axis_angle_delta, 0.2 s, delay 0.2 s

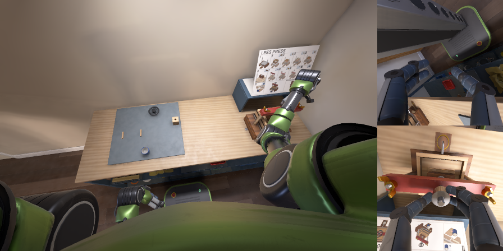R 516 -705 1090, 0 0 -100, -18 98 0, 24, tips 0 -21 144, 12 19 146, -12 21 146. L 110 153 918, -32 -47 -82, 60 57 -56, 44, tips 0 31 146, 12 -30 147, -12 -30 147. Base. Head -9 60. Camera 97 -13 1726, 49 -7 -87, -15 -99 0

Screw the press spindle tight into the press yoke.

right position: -0.1 0.1 0.1; rotation: -0.06 0.02 -1.00 5.9; gripper: 0.9; thumb: 0.0 3.0 -1.5; index: 0.0 -2.4 -1.0; middle: 0.0 -2.4 -1.0
left position: 0.0 0.0 0.0; rotation: -0.95 0.27 -0.14 0.1; thumb: 0.0 0.0 0.0; index: 0.0 0.0 0.0; middle: 0.0 0.0 0.0
base: 0.0 0.0 0.0
